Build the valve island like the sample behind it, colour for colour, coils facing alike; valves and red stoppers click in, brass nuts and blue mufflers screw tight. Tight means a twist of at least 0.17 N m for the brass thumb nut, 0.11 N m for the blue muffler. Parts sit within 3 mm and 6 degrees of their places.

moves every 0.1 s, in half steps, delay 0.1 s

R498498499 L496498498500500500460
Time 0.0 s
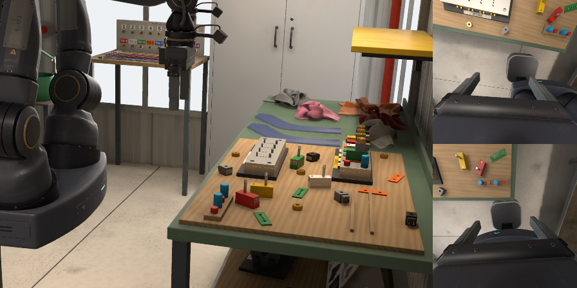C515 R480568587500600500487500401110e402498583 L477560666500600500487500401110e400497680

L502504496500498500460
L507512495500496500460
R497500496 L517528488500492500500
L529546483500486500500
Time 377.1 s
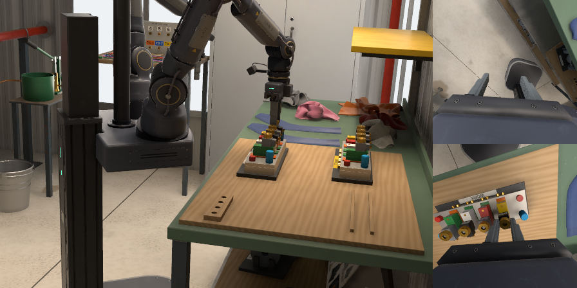C515 R547606711500600500538500593024e499502669 L477597848500600500554500416070e419497815

R498502499499622502500
R496502498499618502500
R496502498499620502500
R496502498499618502500
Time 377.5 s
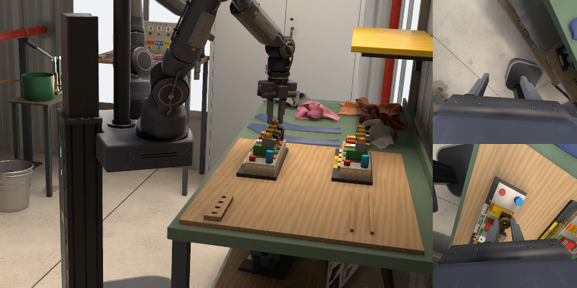C515 R547606711500600500598500522023e498501671 L477597848500600500554500416070e419497815

R496502498499618502500
R496502498500620500500
R496502498500620500500
R496502498499618502500
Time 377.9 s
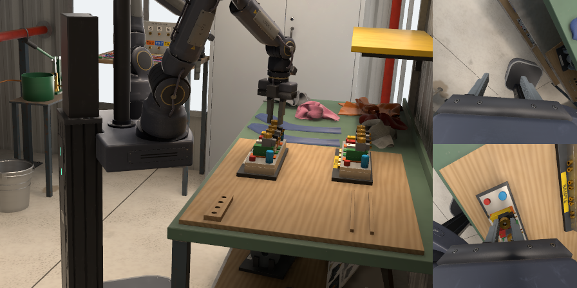C515 R547606711500600501581501441023e498500673 L477597848500600500554500416070e419497815

R496502498499620502500
R496502498499620502500
R496502498499620502500
R496502498499618502500
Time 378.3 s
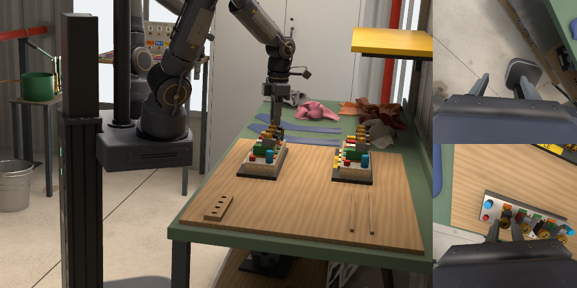C515 R547606711500600501509501400023e497499675 L477597848500600500554500416070e419497815

R496502498500622500500
R496502498500620500500
R496502500499620502500
R497502501499618502500
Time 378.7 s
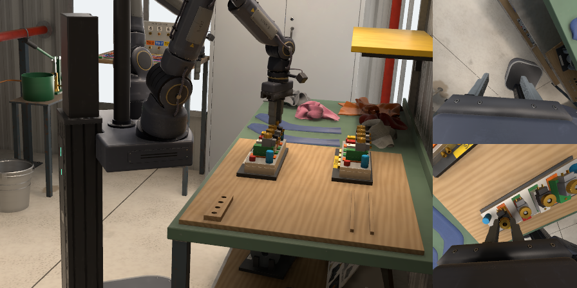C515 R547607711500600501431501428023e496498677 L477597848500600500554500416070e419497815

R497502501499618502500
R496502498500618500500
R496502498500620500500
R498502499500614500500
